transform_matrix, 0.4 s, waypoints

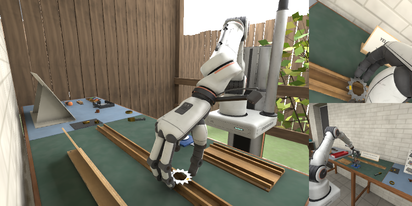R 772 237 30, 3 0 -100, 98 -19 3, 55, tips 21 29 176, 34 104 177, 9 105 178, -14 57 89, -30 57 80. Base. Camera 1059 499 302, -60 -77 -22, -78 62 -2
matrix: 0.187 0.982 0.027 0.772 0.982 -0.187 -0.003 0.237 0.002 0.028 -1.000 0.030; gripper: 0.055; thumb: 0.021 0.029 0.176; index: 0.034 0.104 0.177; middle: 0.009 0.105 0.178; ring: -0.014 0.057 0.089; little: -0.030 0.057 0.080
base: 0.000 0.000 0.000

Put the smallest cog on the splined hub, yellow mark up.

matrix: 0.004 1.000 0.028 0.748 1.000 -0.003 -0.001 0.216 -0.001 0.028 -1.000 0.082; gripper: 0.040; thumb: 0.022 0.034 0.176; index: 0.034 0.102 0.177; middle: 0.009 0.102 0.177; ring: -0.014 0.058 0.083; little: -0.030 0.058 0.076
